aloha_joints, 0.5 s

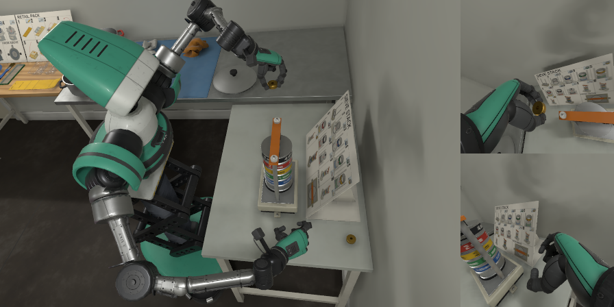R joints 48 55 -47 81 127 -47 -16, 566 -186 169, -17 78 -60, 94 31 14, 22, tips 17 21 106, 17 72 108, 6 44 74, -10 40 66, -22 39 59. L joints 139 41 -98 106 87 -100 88, 492 150 461, 1 -1 -100, -87 -49 0, 23, tips 15 -27 124, 23 -65 126, 6 -65 125, -10 -43 56, -22 -42 51. Torso joints 231. Base. Camera 603 -655 1113, -23 60 -76, 97 17 -16
[2.427, 0.722, -1.715, 1.843, 1.515, -1.751, 1.535, 0.24, 0.015, -0.027, 0.124, 0.023, -0.065, 0.126, 0.006, -0.065, 0.125, -0.010, -0.043, 0.056, -0.022, -0.042, 0.051, 0.845, 0.966, -0.825, 1.422, 2.222, -0.823, -0.273, 0.23, 0.017, 0.021, 0.106, 0.017, 0.072, 0.108, 0.006, 0.044, 0.074, -0.010, 0.040, 0.066, -0.022, 0.039, 0.059, 0.231, 0.000, 0.000, 0.000]

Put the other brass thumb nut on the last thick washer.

[2.424, 0.719, -1.717, 1.836, 1.513, -1.749, 1.533, 0.08, 0.016, -0.045, 0.119, 0.022, -0.055, 0.123, 0.006, -0.057, 0.122, -0.010, -0.042, 0.056, -0.022, -0.042, 0.051, 0.847, 0.960, -0.827, 1.412, 2.222, -0.827, -0.275, 0.23, 0.017, 0.021, 0.107, 0.017, 0.072, 0.108, 0.006, 0.044, 0.074, -0.010, 0.040, 0.066, -0.022, 0.040, 0.059, 0.231, 0.010, -0.001, 0.000]
